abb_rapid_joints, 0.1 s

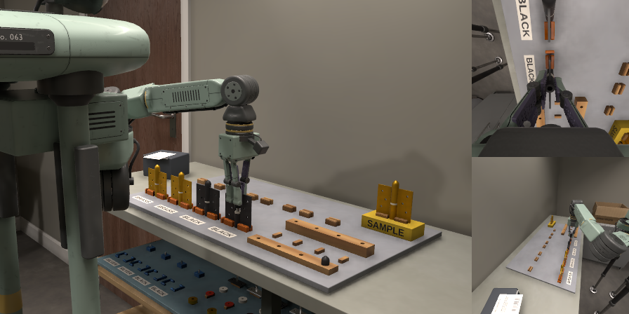R joints -57 104 68 128 65 98 22, 561 -61 94, 0 0 -100, 99 -12 0, 14. Torso joints 618. Base. Camera -294 -798 425, 74 64 -21, 66 -75 2
MoveAbsJ [-57.3,103.8,68.1,128.2,65.4,97.9,21.5], vmax, fine, tool0;
g_MoveTo 13.7;
Set_torso [618.1];
Set_base [0.0,0.0,0.0];

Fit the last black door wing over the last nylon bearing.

MoveAbsJ [-57.4,103.5,68.6,128.7,66.0,97.5,21.4], vmax, fine, tool0;
g_MoveTo 0.0;
